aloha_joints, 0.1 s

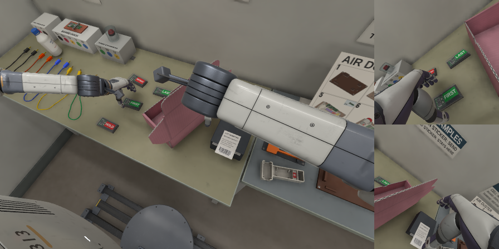R joints 98 45 -99 125 55 -79 85, 505 -125 304, 0 0 -100, 100 0 0, 96, tips 15 -12 123, 21 106 124, 4 106 125, -13 107 122, -28 104 102. L joints 61 59 -96 100 26 -46 76, 546 300 59, 0 0 -100, -100 -6 0, 80, tips 15 0 124, 21 -94 126, 4 -95 125, -12 -95 122, -28 -96 107. Torso joints 865. Base. Camera 229 -204 734, 39 26 -88, 43 -90 -7
[1.060, 1.023, -1.675, 1.751, 0.462, -0.803, 1.329, 0.83, 0.015, 0.000, 0.124, 0.021, -0.094, 0.126, 0.004, -0.095, 0.125, -0.012, -0.095, 0.122, -0.028, -0.096, 0.107, 1.703, 0.779, -1.731, 2.178, 0.962, -1.375, 1.492, 1.00, 0.015, -0.012, 0.123, 0.021, 0.106, 0.124, 0.004, 0.106, 0.125, -0.013, 0.107, 0.122, -0.028, 0.104, 0.102, 0.865, 0.000, 0.000, 0.000]

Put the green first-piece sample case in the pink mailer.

[1.042, 1.014, -1.672, 1.733, 0.444, -0.796, 1.345, 0.72, 0.015, -0.007, 0.124, 0.021, -0.090, 0.126, 0.004, -0.090, 0.125, -0.012, -0.090, 0.122, -0.027, -0.084, 0.110, 1.703, 0.778, -1.731, 2.178, 0.962, -1.375, 1.491, 1.00, 0.015, -0.012, 0.123, 0.021, 0.106, 0.124, 0.004, 0.106, 0.125, -0.013, 0.107, 0.122, -0.028, 0.104, 0.102, 0.865, 0.000, 0.000, 0.000]
